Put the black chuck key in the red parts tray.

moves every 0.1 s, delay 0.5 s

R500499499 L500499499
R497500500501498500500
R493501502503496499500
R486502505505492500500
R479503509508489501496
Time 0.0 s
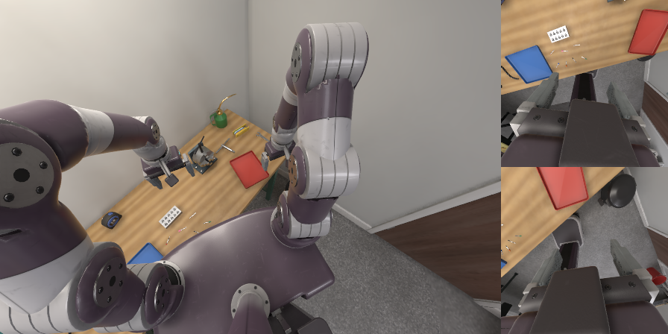C561 R530662347500600500590500543094e532542319 L446639317500600499591500542094e448534267

R474505511510487502500
R470506513511486503496
R468506514511486503500
R465507515512486503494
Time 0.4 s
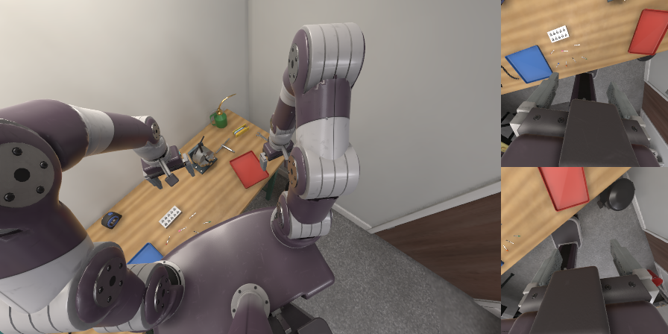C561 R528663348501600503589498546094e531542319 L446639317500600499591500542094e448534267

R460507516513487504500
R457508517514487504494
R456509518514488506500
R455510518512488509493
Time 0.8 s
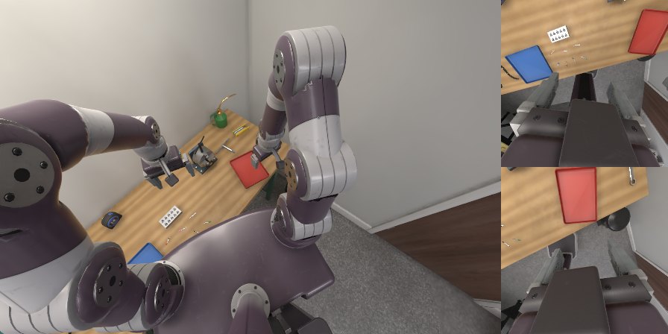C561 R517666354496599517578493562086e526544320 L446639317500600499591500542094e448534268

R453510519510488512500
R453511520508488513494
R452512520507488514500
R452513519505488514500
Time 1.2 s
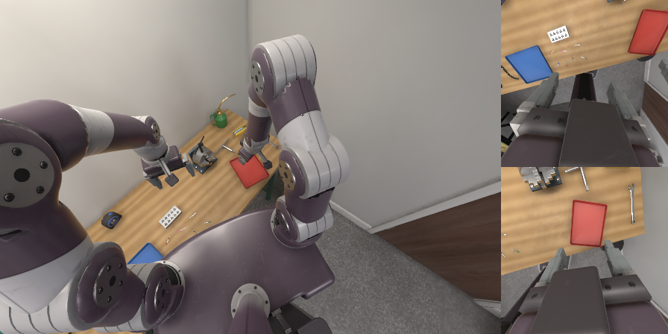C561 R500669361486593533565483574074e518549323 L446639317500600499591500542094e448534267

R454514518502487514500
R456515517499486513500
R463515514497487511500
R471514510495488509500
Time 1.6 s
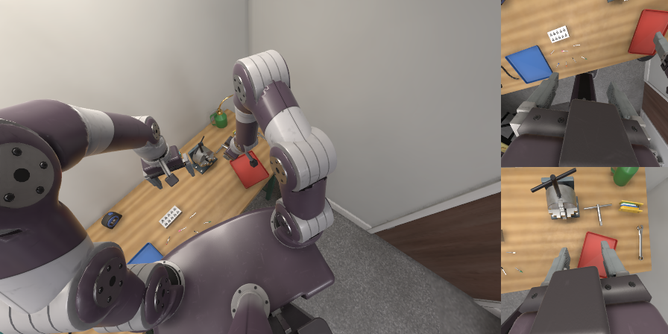C561 R477675371463583541553483583061e508561332 L446639317500600499591500542094e448534267

R481511506495490506500
R490508503496493503500
R495504502498496502500
R499501500499499501500
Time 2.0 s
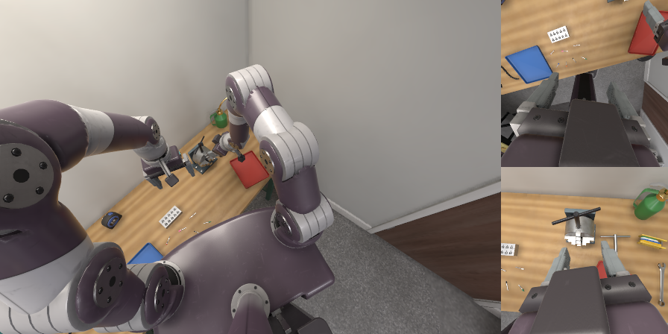C561 R460681378444576533541491591061e504571339 L446639317500600499591500542094e449534267

R500499499
hold
hold
hold
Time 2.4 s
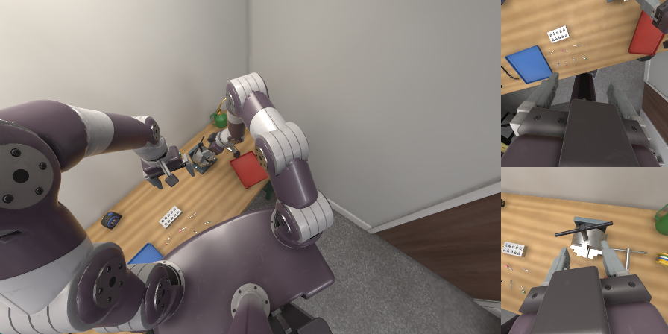C561 R453686381435573520529499596061e503580345 L446639317500600499591500542094e449534267

hold
R501498498
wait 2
R499500500500500500484
R493506503500499500500
R487512505500499500478
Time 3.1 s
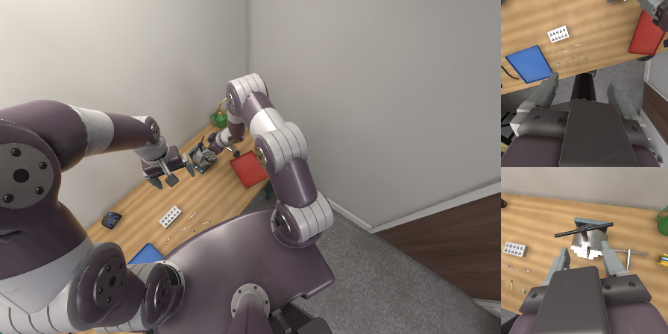C561 R452686381435573520529500596061e503581346 L446639317500600499591500542094e449534267

R486515505500499500500
R487514504500499500492
R490510503
R494506501
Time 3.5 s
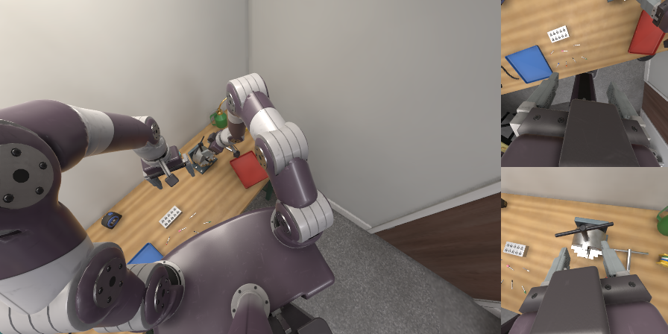C561 R452686381435573520529500596056e503581346 L446639317500600499591500542094e448534267

R498503499
hold
R500499499
R500499499501500500474
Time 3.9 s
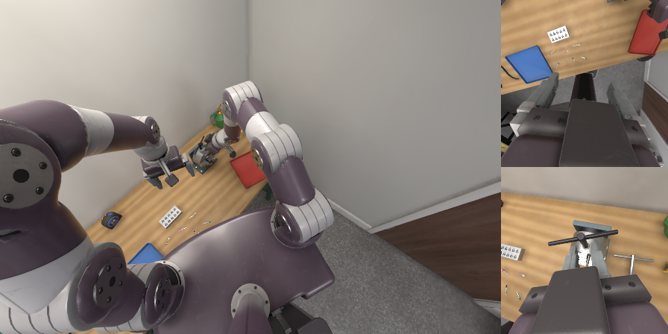C561 R446692383434573518527500596026e499588347 L446639317500600499591500542094e449534267

hold
hold
hold
hold
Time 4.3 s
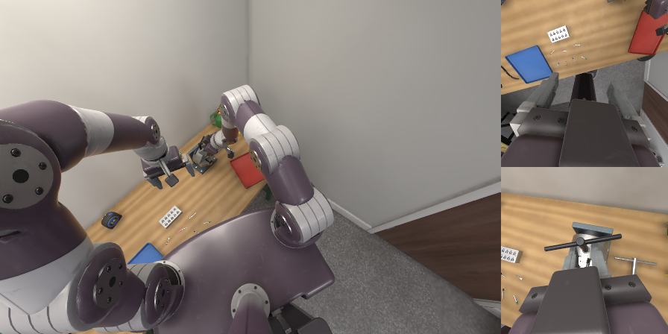C561 R445694384434573518527500596026e498590347 L446639317500600499591500542094e449534267

hold
R500494499
R500489499
R500484499
R501481499
R503482499502501496500
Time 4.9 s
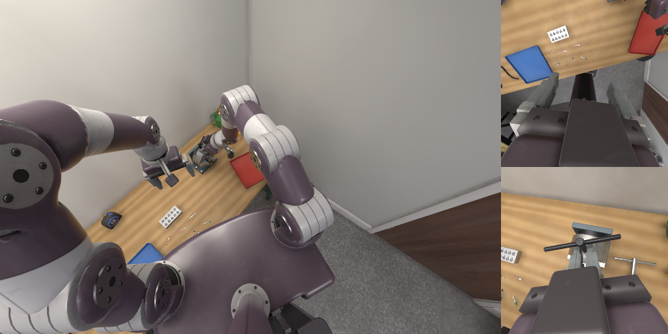C561 R445694384434573519527499596011e498590347 L446639317500600499591500542094e449534267

R505486499503503492500
R505490499505505488500
R505493499507506484500
R505495498508505483500
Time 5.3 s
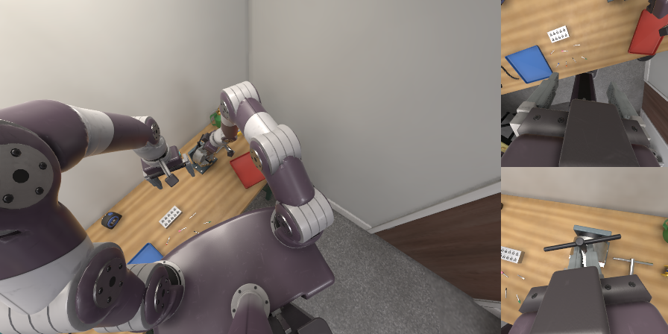C561 R445689384435573519527499596011e498587346 L446639317500600499591500542094e449534267

R507495497507504482500
R511495496505500483500
R514494497502495484500
R514496499500494488500
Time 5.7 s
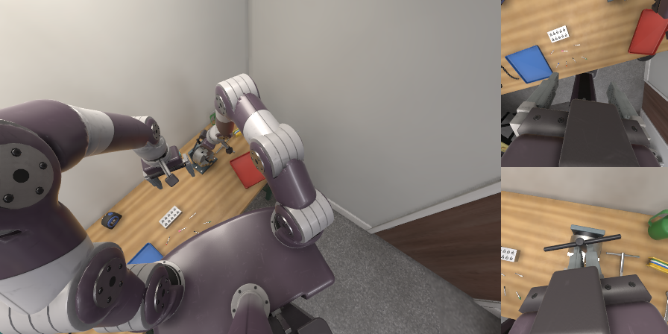C561 R447684384446580526531490594011e497579342 L446639317500600499591500542094e448534267

R513498499499494492500
R513499499499494494500
R513500498498494494500
R518501497497493493500e504498505 Le500500500
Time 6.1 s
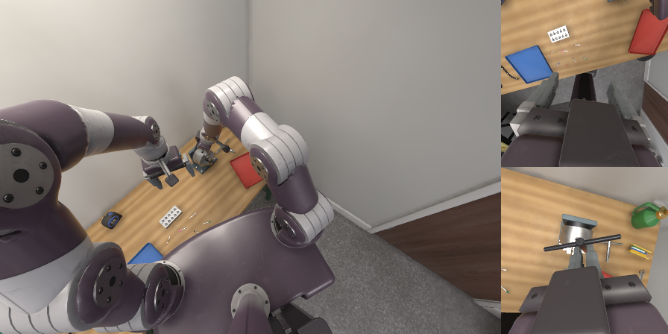C561 R450682384467588535529474592011e494575334 L446639317500600499591500542094e449534267

R526502497496489490500e510499506
R537505492494485488500
R539506493495485488500 L501498499
R541513494496487486500
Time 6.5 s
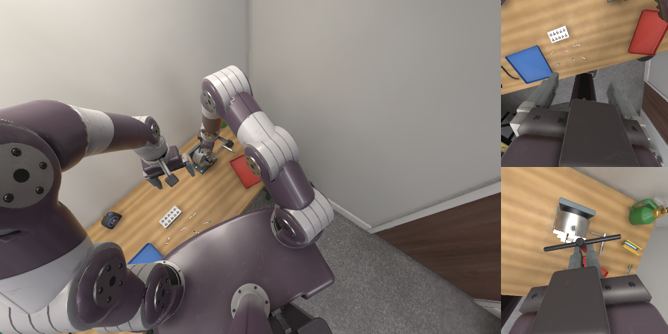C561 R456682383476592532517472594011e492571336 L446640317500600499591500542094e449534267

R540516495497489484500
R538518495498490483500
R535519495500490482500
R532520495501491482500
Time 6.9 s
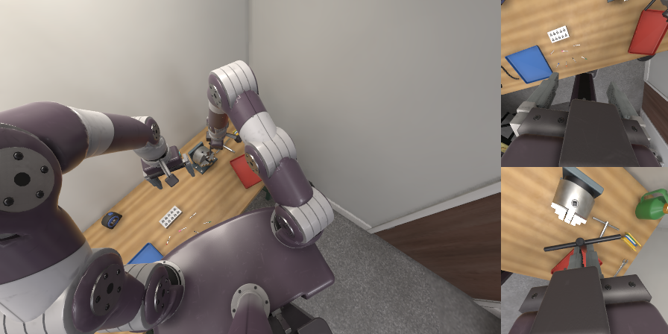C561 R468684382485596523498476597011e496569339 L446639317500600499591500542094e449534267

R528521496501492482500
R524521497502492482500
R519520498503492482500
R515520498504493482500
